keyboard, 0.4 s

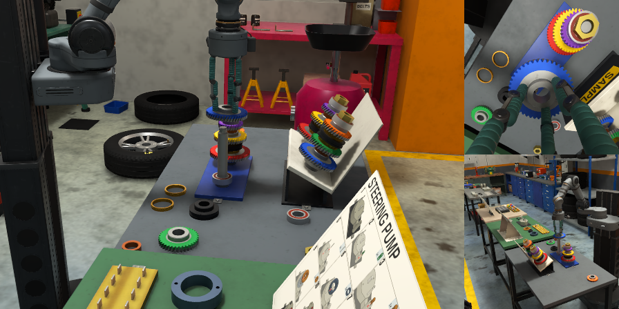R -5 386 1304, 0 100 0, 28 0 96, 48. Base. Camera 583, 1 38 93, 100 -2 0

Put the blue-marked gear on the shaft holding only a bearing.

> a8 s21 x10
